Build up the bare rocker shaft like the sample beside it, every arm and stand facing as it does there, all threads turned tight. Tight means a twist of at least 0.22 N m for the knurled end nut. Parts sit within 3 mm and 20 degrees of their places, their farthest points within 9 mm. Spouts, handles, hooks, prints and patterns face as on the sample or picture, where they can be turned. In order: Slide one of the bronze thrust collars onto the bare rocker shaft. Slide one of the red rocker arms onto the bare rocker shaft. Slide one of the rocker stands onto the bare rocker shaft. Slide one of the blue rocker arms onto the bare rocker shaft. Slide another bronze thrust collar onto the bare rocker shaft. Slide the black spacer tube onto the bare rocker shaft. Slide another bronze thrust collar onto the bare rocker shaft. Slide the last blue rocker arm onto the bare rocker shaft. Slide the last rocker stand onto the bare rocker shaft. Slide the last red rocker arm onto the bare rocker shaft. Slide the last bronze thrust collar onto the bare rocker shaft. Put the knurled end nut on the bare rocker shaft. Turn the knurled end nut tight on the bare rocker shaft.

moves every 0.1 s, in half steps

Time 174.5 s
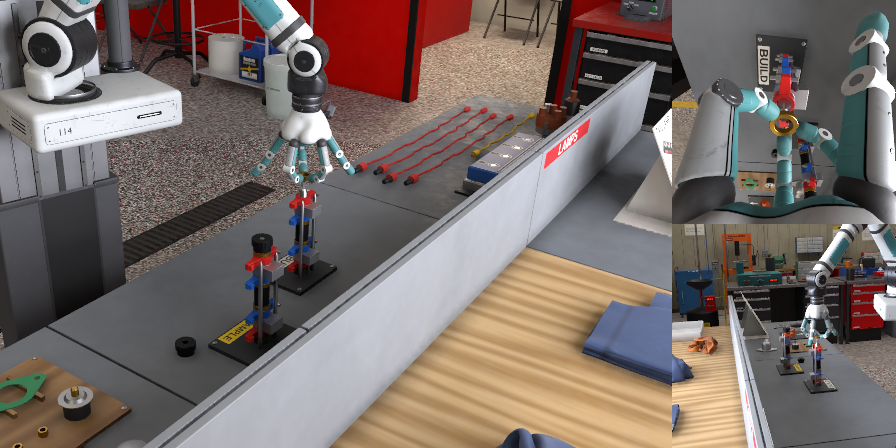C526 R489654614500600500514500401027t500478632i600468640m513517632r488517632l403469642e415524628

R503516499
R503524499
R503526499
R503526499
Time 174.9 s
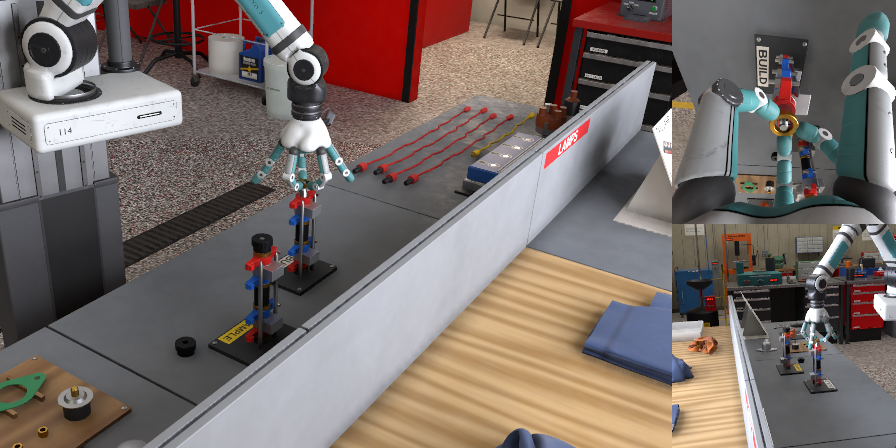C526 R489659614500600500514500401027t500478632i600468640m513517632r488517632l403469642e418526627

R502526501
R502524501
R504520501
R504516500t500503498i502499498r500497499l495498496
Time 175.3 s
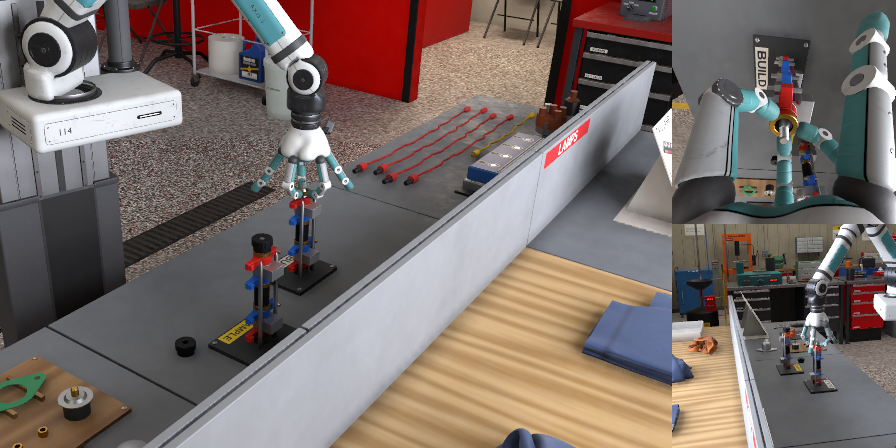C526 R489663614500600500514500401027t500478632i600468640m513517632r488518632l403469642e420528627

hold
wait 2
Rt500502499i503499498m499499499r501499499l497499498
Rt500501500i501500499m500499500r501500500l499500500
Rt500499500m501500500r500501500
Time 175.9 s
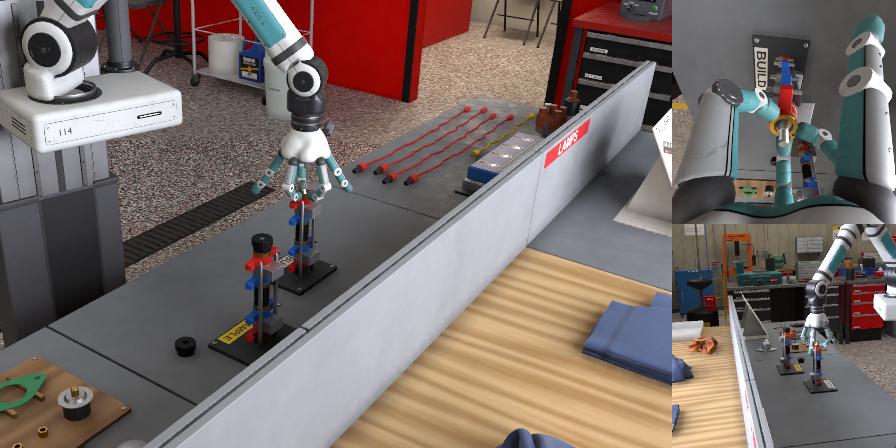C526 R489664614500600500514500401028t500478632i598468641m513518632r487518632l403468642e421528626

Rm501501500
Rt500498500r499500500
Rm501501500r499501500l501500501
Rt500496500i506498496m502503500r497503500l499499499
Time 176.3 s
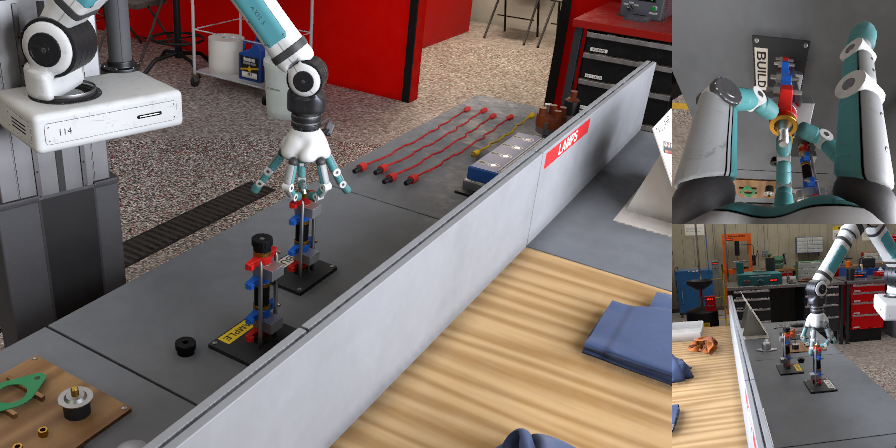C526 R489664614500600500514500401031t500476632i594469644m514519632r486519633l403468642e421528627

Rt500493500i512496492m504506500r495507500l492497494
Ri510497493r496505500l493498495
Ri512496490l488496491
Ri508497494r500501500l493498494
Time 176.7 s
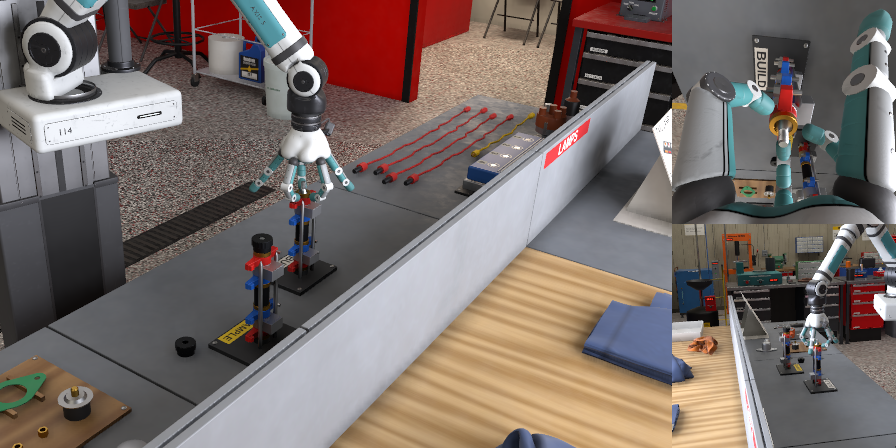C526 R489664614500600500514500401044t500470632i602467639m517524632r482524633l397467638e421528627

Ri507498494
Ri504499496l496499497
Ri506498494
R502498501l494498495
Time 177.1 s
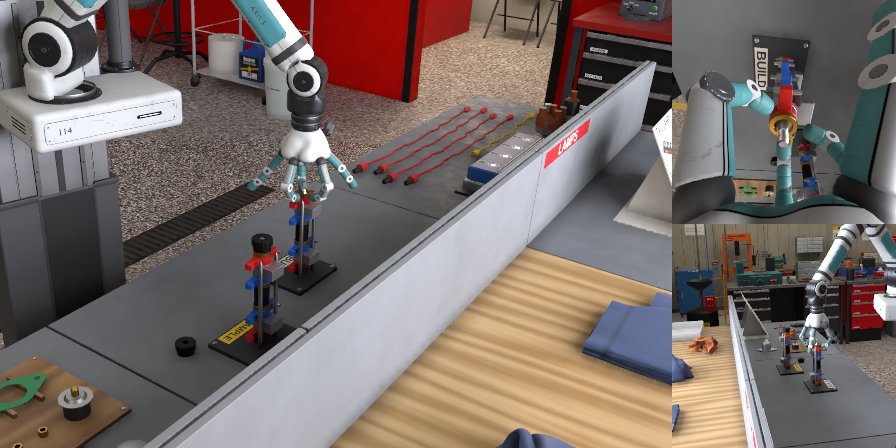C526 R489664614500600500514500401045t500470632i608465633m518524632r482525633l394466635e421528627

R502486501
R503468499l496499497
R503452499l496499496
R504448500
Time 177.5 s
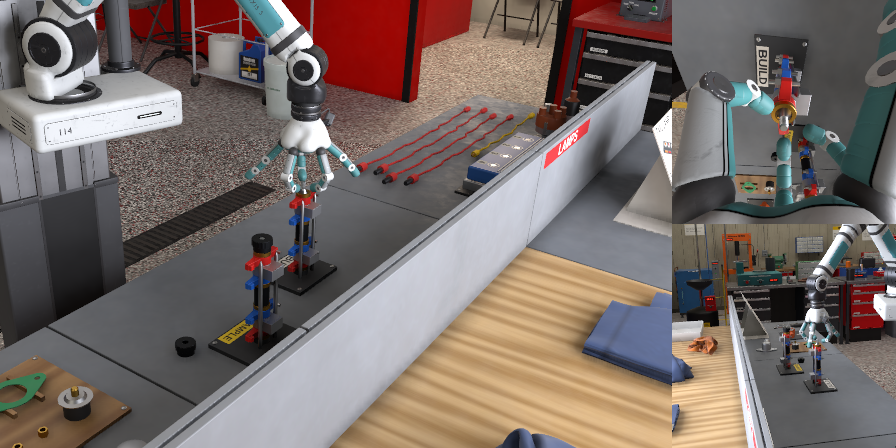C526 R489657614500600500514500401045t500470632i612464629m518524632r482525633l390464632e417525627

R504458501i501500500
R504474501l496499496
R504488500l498499498
hold
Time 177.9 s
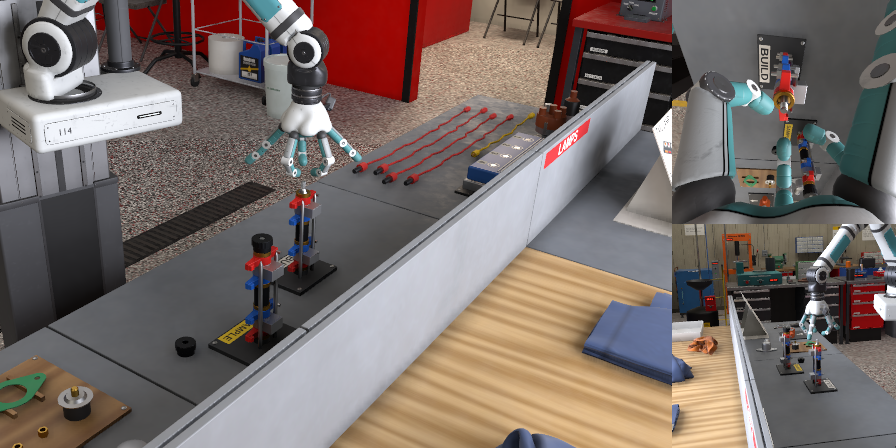C526 R489650614500600500514500401045t500470632i613463629m518524632r482525633l390464632e413523628

Rl496499496
Rl496499496
Rt500498501i499500500m501502501r499501501l497499497
Rt500488509i494502505m507510509r493509509l503501502
Rt500473515i485505511m519526516r481526516l513504509
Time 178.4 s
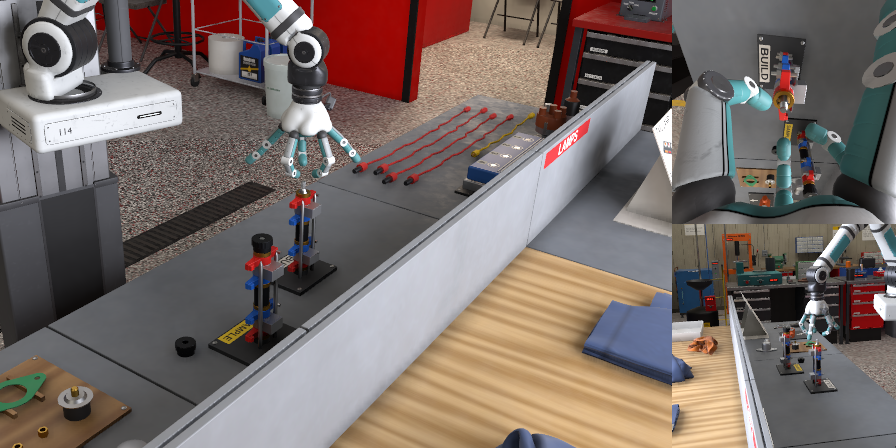C526 R489650614500600500514500401059t500462638i609465632m522530638r478530638l392465634e413523628

Rt500455514i478507515m526536514r474536514l520506513
Rt500456505i479507512m527538504r473538504l519506510
Rt500468499m518525498r482525498
Ri493502503
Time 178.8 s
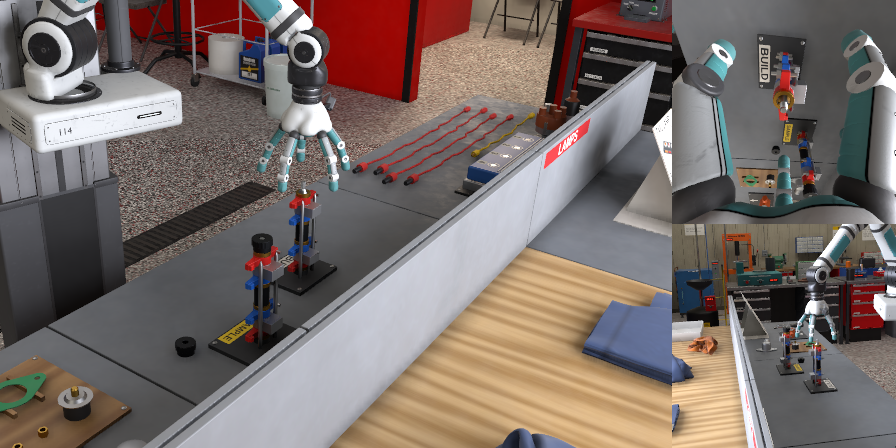C526 R489650614500600500514500401158t500413648i587472646m551571647r449570647l415472647e413523628

hold
hold
R496500488500504500500t500508500i496501501m498497500r502498500l502501500
R487494472500508500500t500511500i493502500m496494500r504495500l506502500
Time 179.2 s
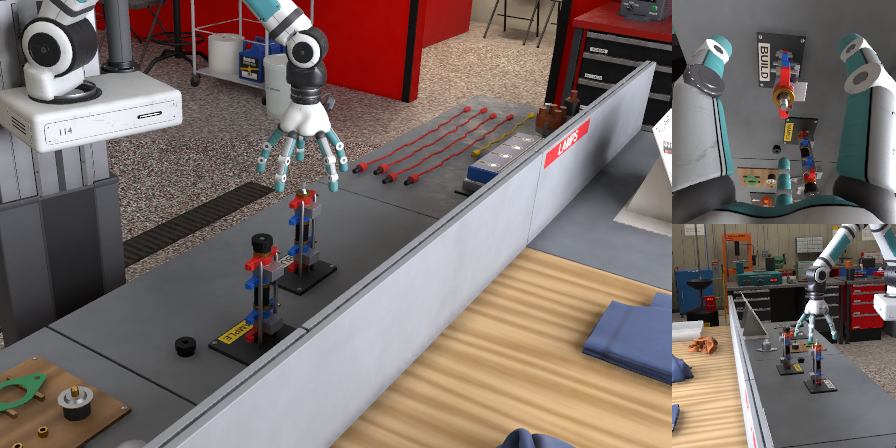C526 R488650612500600500512500401157t500415647i584473647m551571647r449571647l416473647e413523628

R475482454501512498500t500511500i491503500m495492500r505493500l508503500
R462470443499514497500t500508500i490503500m494492500r506492500l509503500
R445464436499518497500t500506500i490503500m494492500r506492500l510503500
R432466436500520500500t500505500i490503500m494491500r506491500l510503500
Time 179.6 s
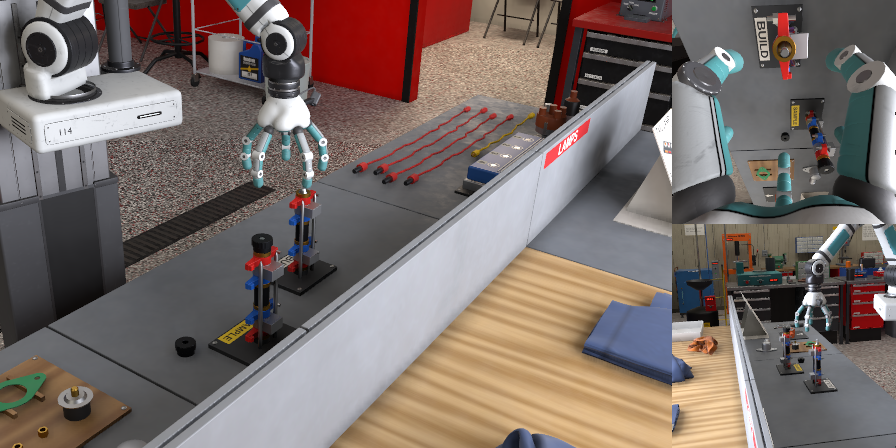C526 R477643599503600500500500400133t500426647i571477647m544560647r456561647l428477647e403518625

R421476442499520502500t500504500i490504500m493491500r506491500l510503500
R415488449500520504500t500505500i489504500m493491500r506491500l510503500
R409504457502520507500t500506500i489504500m493491500r506491500l510503500
R409520464503518510500t500507500i489503500m493491500r507491500l510503500
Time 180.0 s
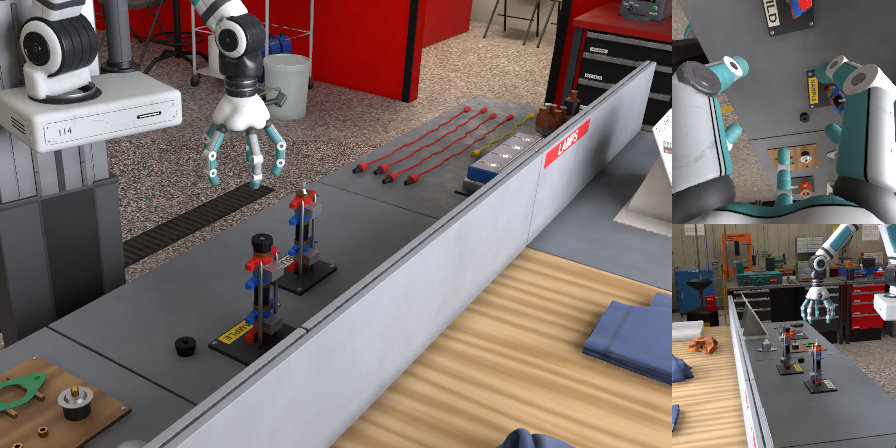C526 R457641589500600501485501401111t500432647i558481647m536549647r463550647l440481647e391513624

R411534469505510510500t500508500i489503500m493490500r507491500l510503500
R415546470507500511500t500508500i489503500m493490500r507491500l511503500
R421560470508488512500t500509500i489504500m493490500r507491500l511504500
R428570469509480510500t500508500i489504500m493491500r507491500l511504500
